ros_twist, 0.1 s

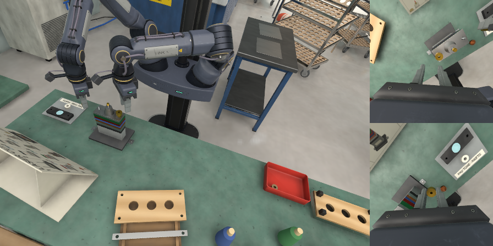R 506 -260 930, -1 1 -100, -68 -73 0, 24. L 522 -56 1018, 0 0 -100, -66 -75 0, 33. Base. Camera 1032 253 1576, -68 -10 -73, -30 94 16

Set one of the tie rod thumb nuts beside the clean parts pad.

right_twist: {linear: {x: -0.012, y: -0.056, z: -0.201}, angular: {x: -0.04, y: -0.05, z: -1.93}}
right_gripper: {position: 0.000}
left_twist: {linear: {x: 0.009, y: -0.058, z: -0.108}, angular: {x: 0.10, y: -0.02, z: -0.42}}
left_gripper: {position: 0.033}
cmd_vel: {linear: {x: 0.000, y: 0.000}, angular: {z: 0.00}}
